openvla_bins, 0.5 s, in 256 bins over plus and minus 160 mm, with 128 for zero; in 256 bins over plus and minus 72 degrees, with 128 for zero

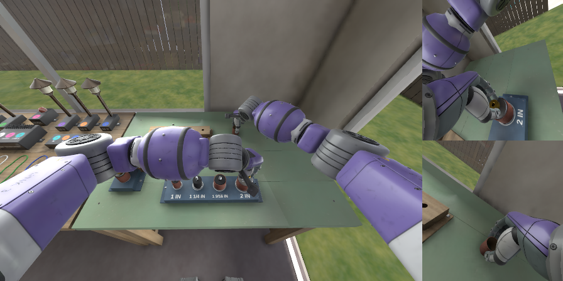R 128 -62 720, 0 67 75, 0 -75 67, 28, tips 15 26 124, 24 69 125, 7 69 124, -10 41 59. L 119 117 471, 0 67 74, -77 47 -43, 17, tips 16 -30 124, 24 -62 125, 5 -63 124, -10 -43 56. Base. Head 0 48. Camera 528, 0 -67 -74

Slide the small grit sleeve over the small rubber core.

128 128 128 128 128 128 36 128 128 128 128 128 128 128 127 128 128 129 126 128 128 128 128 128 128 8 128 134 130 129 125 129 128 125 129 128 128 128 128 128 128 128 128
